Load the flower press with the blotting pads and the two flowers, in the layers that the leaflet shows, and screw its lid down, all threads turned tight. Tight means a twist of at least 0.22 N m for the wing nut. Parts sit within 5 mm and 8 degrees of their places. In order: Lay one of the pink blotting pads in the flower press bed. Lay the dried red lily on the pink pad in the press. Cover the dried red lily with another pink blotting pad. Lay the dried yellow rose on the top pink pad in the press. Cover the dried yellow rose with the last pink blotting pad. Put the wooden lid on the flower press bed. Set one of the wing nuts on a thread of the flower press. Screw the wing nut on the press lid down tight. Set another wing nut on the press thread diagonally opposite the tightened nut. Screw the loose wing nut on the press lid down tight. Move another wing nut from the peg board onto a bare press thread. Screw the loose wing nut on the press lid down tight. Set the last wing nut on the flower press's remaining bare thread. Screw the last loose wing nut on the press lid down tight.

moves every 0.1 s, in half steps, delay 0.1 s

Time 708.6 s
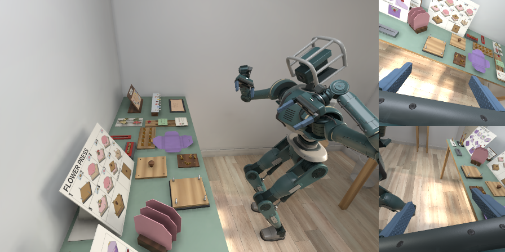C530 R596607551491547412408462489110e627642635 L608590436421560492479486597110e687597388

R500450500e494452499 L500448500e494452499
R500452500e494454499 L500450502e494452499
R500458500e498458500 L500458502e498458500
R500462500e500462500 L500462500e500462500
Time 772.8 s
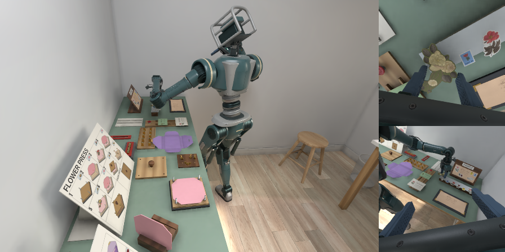C530 R558580664421547460441462571110e646615682 L447667615500600500556500583056e460623540

B491504510
B491504509
B491504508
B492504508
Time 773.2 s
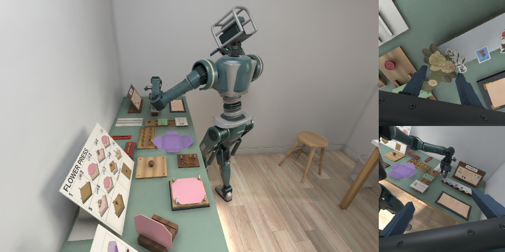C530 R557580659422547458439462570110e643615679 L447667607500600500553500585056e462623533

B493503508
B494502506
B496502505
B497502503
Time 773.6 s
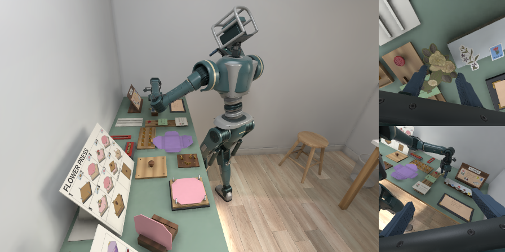C530 R555580655423547457438462568110e642615678 L447667601500600500551500586056e464623528

B498501502
hold
B499500501
B498501503
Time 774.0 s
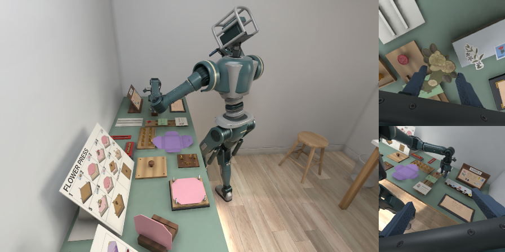C530 R555580654423547456438462568110e641615677 L447667599500600500551500586056e464623526

B496502504
B494503506
B493503507
B492504508
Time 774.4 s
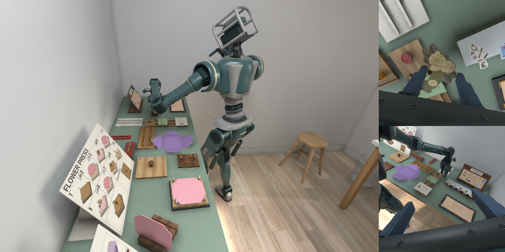C530 R554580652424547455437462567110e640615676 L447667595500600500550500587056e465623522

B492504508
B491504509
B491504509
B491504509
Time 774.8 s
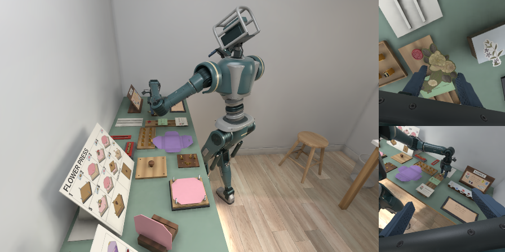C530 R553580648425547453435462566110e639615674 L447667589500600500548500588056e467623516

B492504509
B492504509
B492503508
B493503506
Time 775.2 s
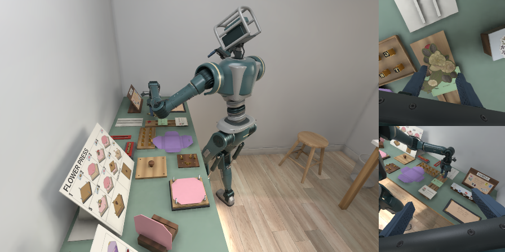C530 R551580642427547451433462563110e636615671 L447667580500600500545500589056e470623508

B495502505
B497502504
B498501503
hold
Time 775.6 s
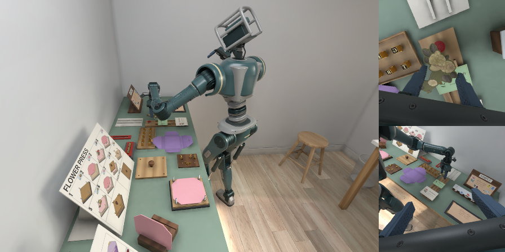C530 R551580639427547450432462563110e635615670 L448667576500600500544500590056e471623504

B499500501
B498501502
B497502503
B495502504
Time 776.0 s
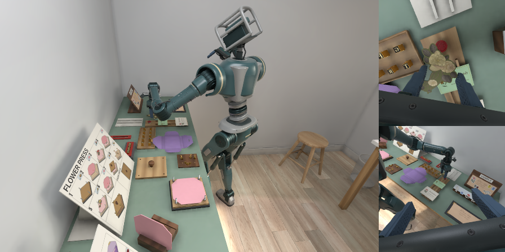C530 R551580639428547449432462562110e635615669 L448667574500600500543500590056e471623503

B494503506
B493503508
L500500500 B492504508
B492504508
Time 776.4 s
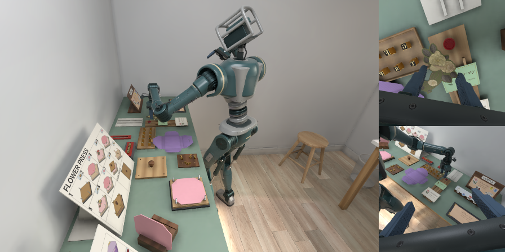C530 R550580635429547448430462561110e633615667 L448667569500600500541500591056e474623497

B491504509
B491504510
B491504510
B491504509
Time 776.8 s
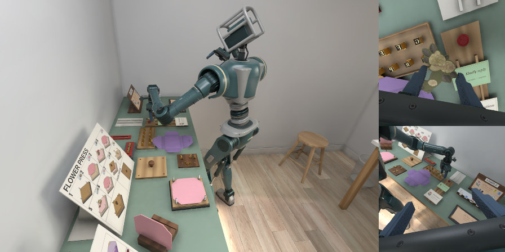C530 R549580630430547446429462559110e631615664 L449667561500600500539500592056e477623490

B491504508
B492504508
B493503508
B494503506
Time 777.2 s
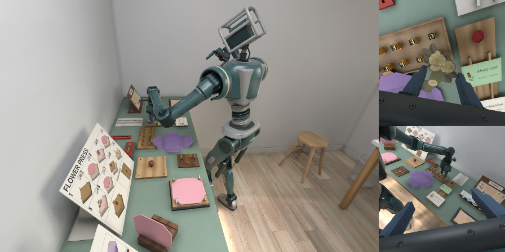C530 R548580625432547444427462557110e630615662 L451667553500600500536500593056e480623483

B495502505
B497502504
B498501503
hold
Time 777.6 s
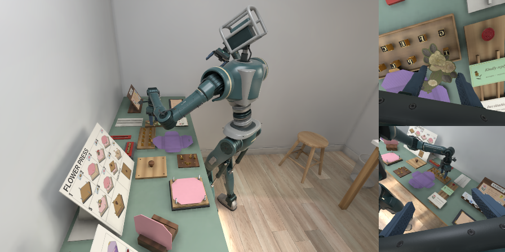C530 R548580622432547443426461556110e629615660 L451667549500600500535500594056e481623480

B499500501
B498501501
B497502503
B495502505
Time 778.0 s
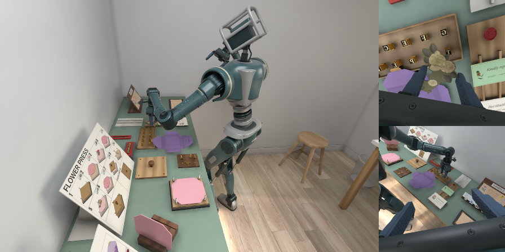C530 R548580622433547443426462556110e628615660 L451667548500600500535500594056e482623479

B494503507
B493503507
B492504508
B491504509
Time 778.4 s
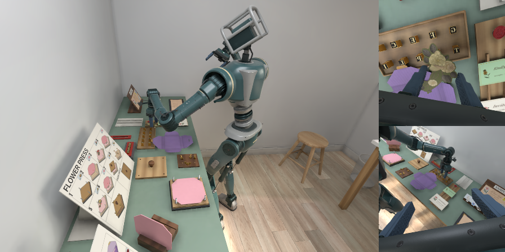C530 R547580618434547442425462554110e627615658 L452667542500600500533500595056e484623474

B491504509
B491504509
B491504509
B491504509
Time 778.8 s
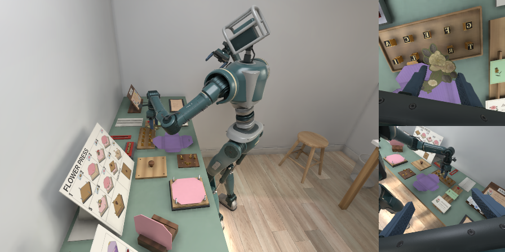C530 R547580613435547440424462552110e626615655 L454667534500600500530500595056e488623467

B492504509
B493503508
B494503506
B495502505
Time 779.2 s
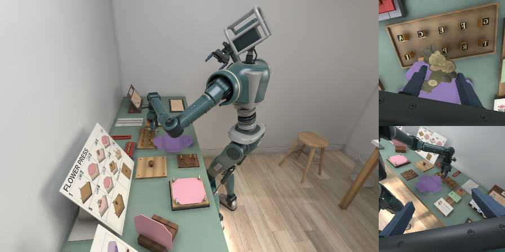C530 R547580608437547438422462550110e624615653 L456667528500600500528500596056e491623462

B496502504
hold
hold
B499500501
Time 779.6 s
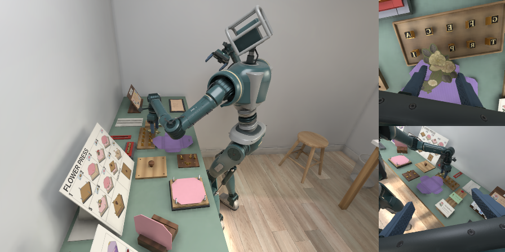C530 R547580606438547438422461549110e624615651 L457667525500600500527500596056e492623459

B498501503
B496502504
B495502505
B494503506
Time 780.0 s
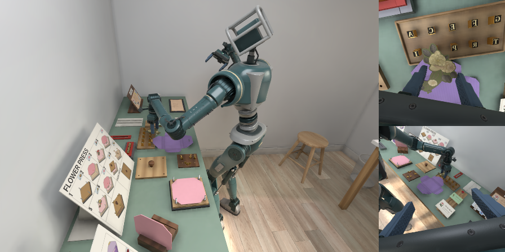C530 R546580605438547437421462548110e623615650 L457667522500600500526500597056e494623457

B493503507
B492504508
B491504509
B491504510
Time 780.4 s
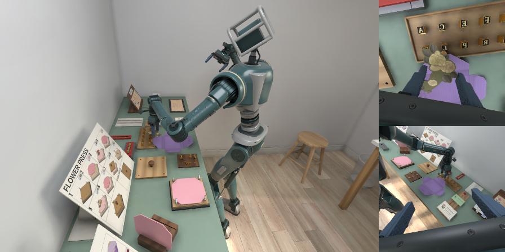C530 R546580600440547436420462547110e622615647 L459667516500600500523500597056e497623451

B491504510
B491504509
B491504508
B492504508
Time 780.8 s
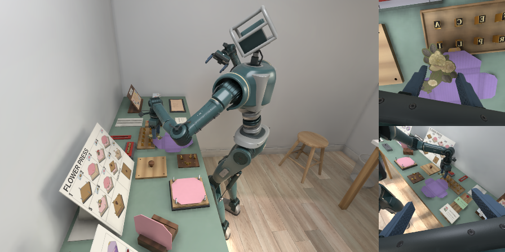C530 R546580595442547434419462544110e621615644 L462667508500600500521500598056e502623444

B493503508
B494503506
B495502505
B497502504
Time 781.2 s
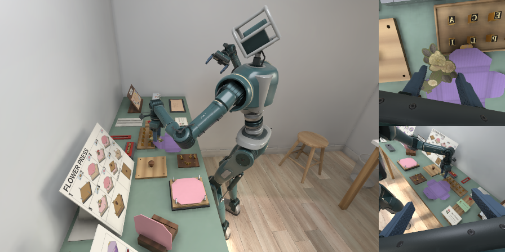C530 R547580591443547433418462543110e620615642 L464667502500600500519500598056e505623439

hold
B499500501
B498500501
B497501502
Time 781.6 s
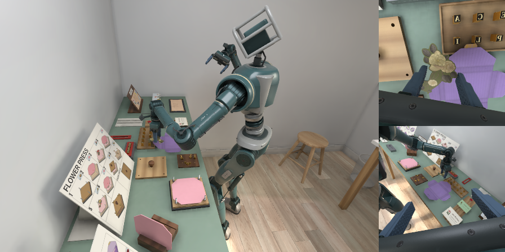C530 R546580590443547432418462542110e620615642 L464667501500600500518500598056e506623438

B496502504
B495503505
B494503507
B493503508
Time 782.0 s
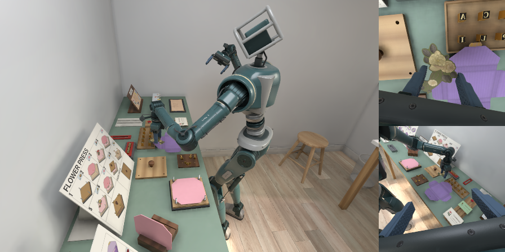C530 R547580588444547431417462541110e619615640 L466667497500600500517500599056e508623435

B492504508
B491504508
B491504509
B491504510
